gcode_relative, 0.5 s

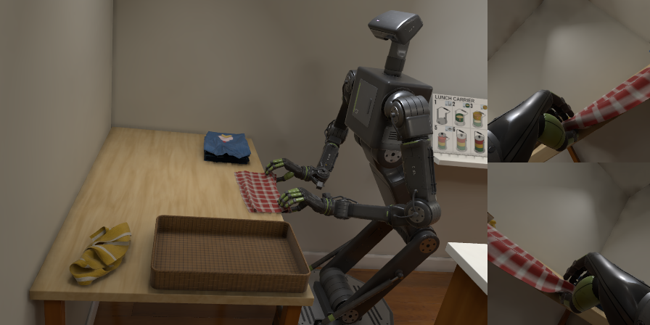R 368 -129 12, 86 -1 -51, 51 1 86, 22, tips 15 28 124, 21 64 126, 4 65 125, -13 59 122, -28 62 109. L 366 125 13, 87 0 -50, -50 1 -87, 23, tips 15 -27 124, 21 -65 125, 4 -65 125, -12 -65 121, -28 -63 109. Base. Camera 773 1466 722, -16 -91 -38, -98 12 13

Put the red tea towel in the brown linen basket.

T1 G91 G1 X2.4 Y-0.4 Z4.9 A0.0 B0.0 C0.0 S29.9
T1 M100 (thumb) -0.1 -3.5 -0.1
T1 M100 (index) 0.0 5.1 0.0
T1 M100 (middle) 0.0 5.1 0.0
T1 M100 (ring) -0.7 9.0 -0.4
T1 M100 (little) 0.0 9.0 0.0
T2 G91 G1 X2.5 Y0.1 Z4.5 A0.0 B0.0 C0.0 S29.4
T2 M100 (little) -0.1 -3.0 0.2
